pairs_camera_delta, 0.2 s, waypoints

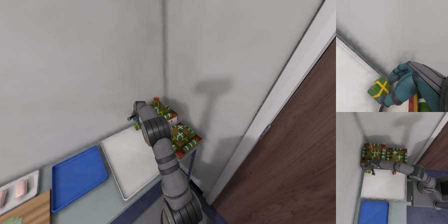R -231 73 823, 0 81 59, -57 -48 67, 53, tips 12 7 105, 18 72 105, 3 72 105. Base. Camera 620, 0 -80 -59

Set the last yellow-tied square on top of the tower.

position x=-1 y=+2 z=+5 rotation rx=+0.4 ry=-0.1 rz=+0.1 grip=+1 thumb thumb_x=+0 thumb_y=+0 thumb_z=+0 index index_x=+0 index_y=+0 index_z=+0 middle middle_x=+0 middle_y=+0 middle_z=+0 | base forward=+0 left=+0 turn_left=+0.0
